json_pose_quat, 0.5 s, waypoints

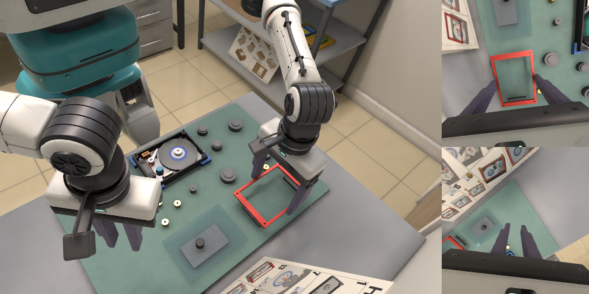R 545 -178 136, 0 0 -100, -75 -67 0, 28. L 615 135 53, 1 0 -100, -100 5 -1, 101. Base. Camera 767 -222 634, -42 46 -78, 66 75 9
{"right": {"position": [0.545, -0.178, 0.136], "rotation": [0.000, 0.913, -0.408, -0.001], "gripper": 0.028}, "left": {"position": [0.615, 0.135, 0.053], "rotation": [0.002, -0.688, 0.726, -0.003], "gripper": 0.101}, "base": [0.000, 0.000, 0.000]}

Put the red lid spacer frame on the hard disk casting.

{"left": {"position": [0.447, 0.053, 0.078], "rotation": [0.000, -0.688, 0.726, -0.002], "gripper": 0.089}}
